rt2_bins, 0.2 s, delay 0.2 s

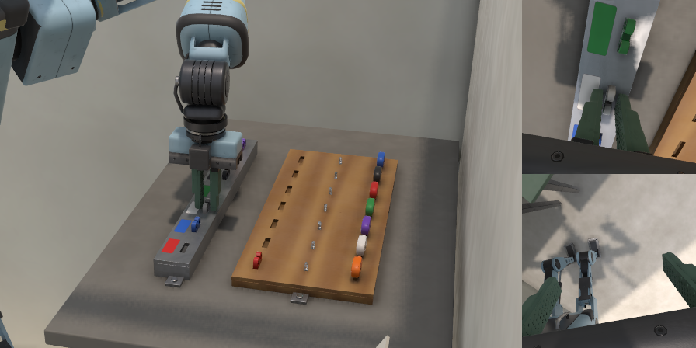R 331 -320 332, 0 0 -100, 0 -100 0, 110. L 355 369 46, 0 0 -100, 83 55 0, 15. Base. Camera 1327 -462 720, -64 63 -44, 70 72 1

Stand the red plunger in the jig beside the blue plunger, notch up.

0 128 128 128 128 128 128 0 128 128 134 128 128 128 209 128 128 128
